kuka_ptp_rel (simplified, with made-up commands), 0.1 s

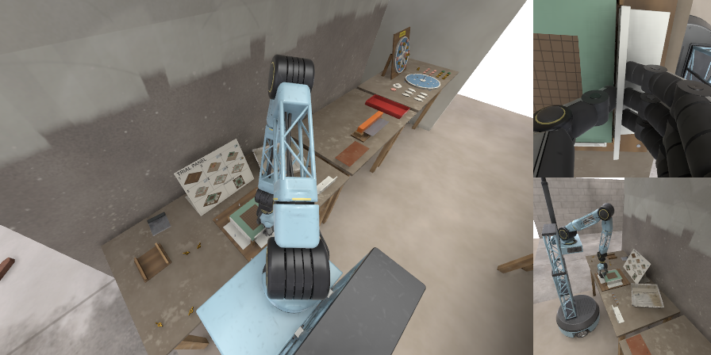R joints 44 57 11 140 33 -19 110, 354 -189 89, -2 -1 -100, -100 -2 2, 0, tips 0 -13 175, 30 7 178, 0 7 177, -30 7 178. Torso joints 785. Base. Head -43 50. Camera -3 151 1082, 47 -44 -77, -68 -73 0

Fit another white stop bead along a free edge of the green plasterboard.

PTP_REL {A1 -0.05, A2 0.40, A3 -0.01, A4 -0.24, A5 0.01, A6 -0.18, A7 0.00}
GRIP(0.6)
